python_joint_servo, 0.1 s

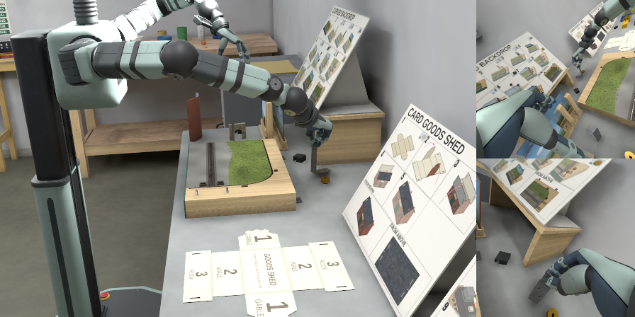R joints 99 34 49 57 9 -32 -55, 669 -218 101, -6 35 -93, 91 41 9, 0, tips 13 35 104, 20 46 106, 6 45 105, -9 32 49. L joints 120 58 82 119 58 -9 -39, 462 139 267, -13 -28 -95, -91 42 0, 81, tips 13 10 103, 18 -89 104, 3 -89 105, -11 -90 102. Torso joints 784. Base. Camera 413 -1608 590, 3 94 -35, 100 -5 -5
right.servo_j([1.721, 0.597, 0.848, 0.987, 0.156, -0.551, -0.963])
right.gripper.move(0.000)
right.move_thumb(0.013, 0.035, 0.104)
right.move_index(0.020, 0.046, 0.106)
right.move_middle(0.006, 0.045, 0.105)
right.move_ring(-0.009, 0.032, 0.049)
left.servo_j([2.094, 1.016, 1.435, 2.086, 1.011, -0.163, -0.675])
left.gripper.move(0.081)
left.move_thumb(0.013, 0.010, 0.103)
left.move_index(0.018, -0.089, 0.104)
left.move_middle(0.003, -0.089, 0.105)
left.move_ring(-0.011, -0.090, 0.102)
torso.move(0.784)
base.move(0.000, 0.000, 0.000)

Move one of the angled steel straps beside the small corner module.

right.servo_j([1.733, 0.599, 0.846, 0.996, 0.162, -0.550, -0.959])
right.move_thumb(0.014, 0.047, 0.100)
right.move_index(0.019, 0.040, 0.104)
right.move_middle(0.005, 0.040, 0.102)
